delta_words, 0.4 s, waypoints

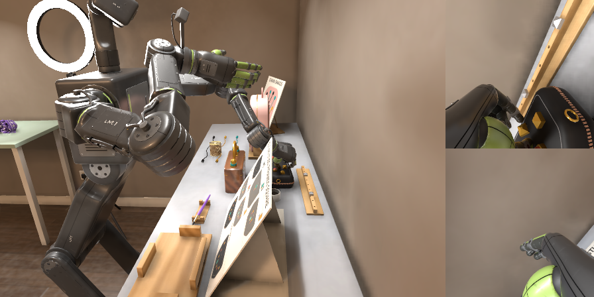R 43 68 851, 56 2 83, 76 38 -52, 96, tips 15 -12 123, 21 106 124, 4 106 125, -13 107 122, -28 104 102. L 224 508 1118, 6 80 60, -100 1 10, 14, tips 15 -26 124, 15 -67 125, 6 -44 74, -10 -41 66, -22 -39 60. Base. Camera 577, -2 35 94, 100 5 0

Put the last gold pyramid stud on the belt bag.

R right 0 L right 0 close 10t500493500i500509500m500500500r500500500l500500500 B500500500
